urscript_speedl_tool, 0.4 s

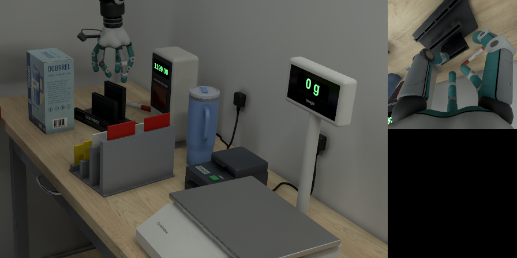R -211 626 1974, 5 100 5, 69 -7 72, 35, tips 0 -24 147, 67 -22 147, 15 21 146, -15 21 146, -67 -22 147. Camera 791, 2 38 93, 100 -6 0

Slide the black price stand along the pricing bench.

speedl(in_tool([0.001, 0.000, 0.005, 0.00, 0.00, 0.00]), a=5)
rq_move(197)
set_thumb([0.000, 0.000, 0.000])
set_index([0.000, 0.000, 0.000])
set_middle([0.000, 0.000, 0.000])
set_ring([0.000, 0.000, 0.000])
set_little([0.000, 0.000, 0.000])
